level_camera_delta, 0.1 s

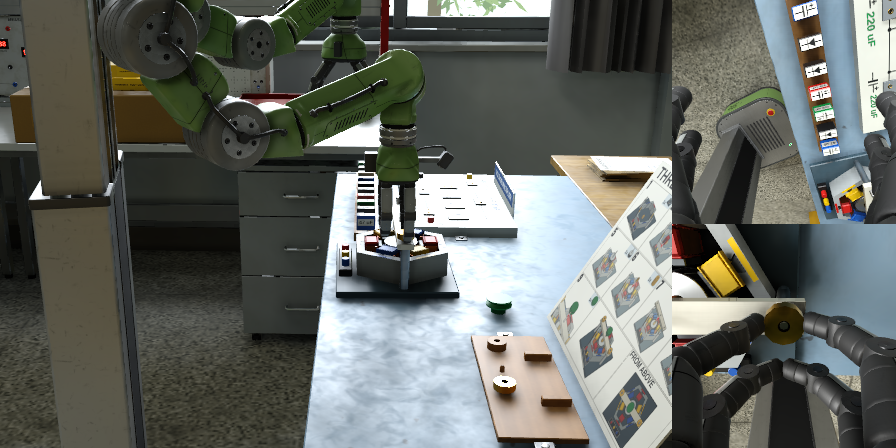R 100 456 1276, 0 100 0, 1 0 -100, 23, tips 18 -20 147, 18 20 147, -18 5 142, -18 -7 142. L 17 333 1773, 0 100 0, 95 0 -32, 126, tips 18 74 147, 18 -74 147, -18 -74 147, -18 74 147. Base. Camera 574, 0 33 94, 100 0 0

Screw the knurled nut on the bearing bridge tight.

R502499508500557500485t500518493i500475490m500490495r500510495 L500500500 B500500500
